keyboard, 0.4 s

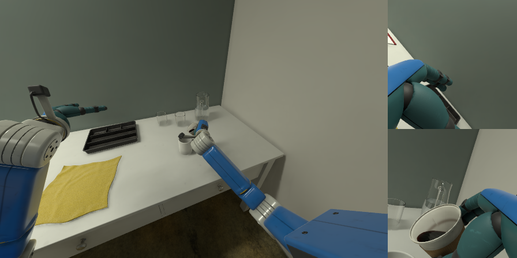R 18 417 575, -25 74 62, 43 -49 76, 55, tips 15 9 124, 21 80 125, 4 79 125. L -341 185 381, 27 20 94, 96 -10 -26, 96, tips 15 12 123, 21 -106 124, 4 -106 125. Base. Head -12 35. Camera 1313, 0 58 82, 100 0 0

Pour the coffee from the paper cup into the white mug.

R> a4 f3 s1 i1 l10 x15
